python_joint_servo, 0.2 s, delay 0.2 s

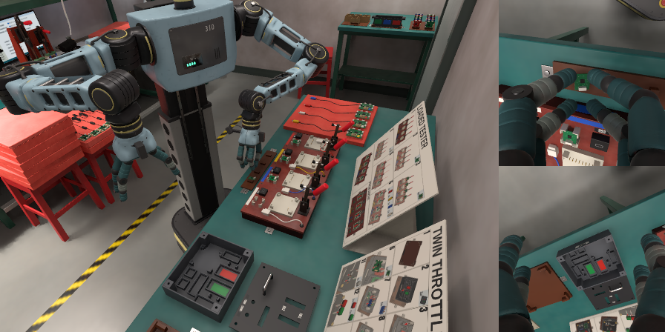R joints 80 79 -73 113 -89 97 123, 418 -360 258, 0 0 -100, 0 100 0, 112, tips 19 -66 131, 19 66 131, -19 66 131, -19 -66 131. L joints 61 30 -96 117 49 -71 30, 345 -5 63, 14 -23 -96, -45 85 -27, 10, tips 19 13 131, 19 -13 131, -19 -13 131, -19 13 131. Torso joints 757. Base. Camera 981 -472 707, -62 46 -64, 62 78 -5
right.servo_j([1.390, 1.385, -1.266, 1.969, -1.552, 1.700, 2.151])
right.gripper.move(0.112)
right.move_thumb(0.019, -0.066, 0.131)
right.move_index(0.019, 0.066, 0.131)
right.move_middle(-0.019, 0.066, 0.131)
right.move_ring(-0.019, -0.066, 0.131)
left.servo_j([1.063, 0.518, -1.669, 2.043, 0.863, -1.245, 0.528])
left.gripper.move(0.010)
left.move_thumb(0.019, 0.013, 0.131)
left.move_index(0.019, -0.013, 0.131)
left.move_middle(-0.019, -0.013, 0.131)
left.move_ring(-0.019, 0.013, 0.131)
torso.move(0.757)
base.move(0.000, 0.000, 0.000)

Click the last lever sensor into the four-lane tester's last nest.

right.servo_j([1.389, 1.385, -1.266, 1.968, -1.552, 1.699, 2.150])
left.servo_j([1.003, 0.576, -1.690, 2.078, 0.709, -1.104, 0.562])
